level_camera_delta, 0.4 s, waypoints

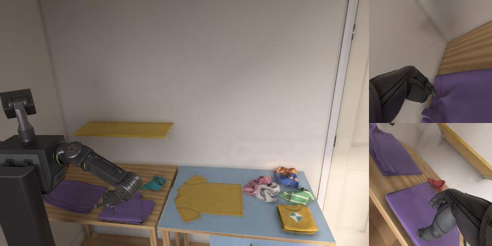R -461 1014 1290, -2 98 18, -10 -18 98, 57, tips 13 4 104, 18 74 106, 4 74 105, -11 75 102, -23 76 91. L -981 994 1618, -9 99 13, 56 16 -82, 0, tips 9 -49 97, 17 -33 101, 2 -49 108, -11 -42 103, -24 -45 92. Base. Camera 1906, -2 36 93, 100 5 0

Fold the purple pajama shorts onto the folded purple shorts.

R499501500500500500501t500500500i500501500m500501500r500500500l500500500 L490502484497513499575t504554507i501450506m502464498r500459500l500460496 B499500500
